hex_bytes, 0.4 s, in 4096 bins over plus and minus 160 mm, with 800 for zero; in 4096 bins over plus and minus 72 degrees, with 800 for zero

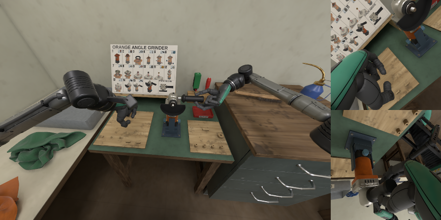R 149 293 434, -99 5 9, -1 82 -57, 21, tips 15 29 124, 25 65 125, 6 66 125, -10 42 56, -22 41 51. L -136 313 308, 0 100 1, -27 1 -96, 7, tips 18 -31 106, 18 -63 108, 6 -44 74, -10 -40 66, -21 -39 59. Base. Head 0 31. Camera 516, 0 64 77, 100 0 0

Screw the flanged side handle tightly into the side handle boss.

7FC7F98017F97FB944EE9800800800800800800800800800800800800800800800800800800800800800EB1800800800800800800800800800800800800800800800800800800800800
